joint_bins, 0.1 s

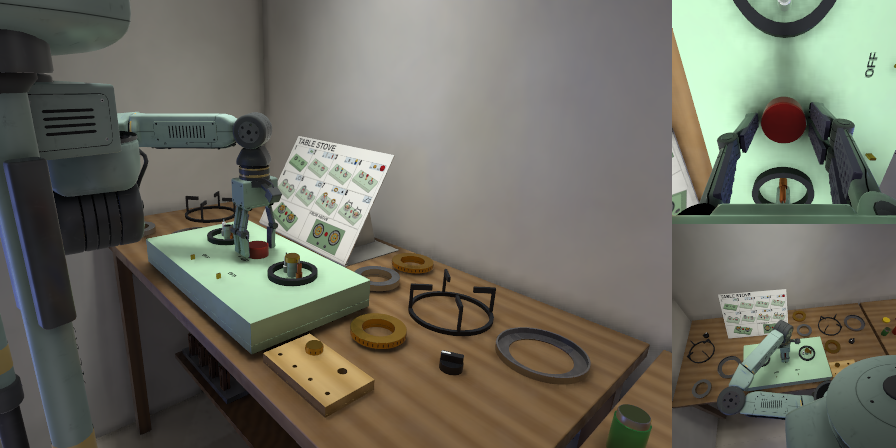R joints -75 99 80 130 77 92 46, 580 54 93, 0 0 -100, -98 20 0, 60. Torso joints 618. Base. Camera -51 -640 445, 76 57 -31, 61 -79 3

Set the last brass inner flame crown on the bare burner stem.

128 130 123 127 124 130 128 128 128 128 128 128
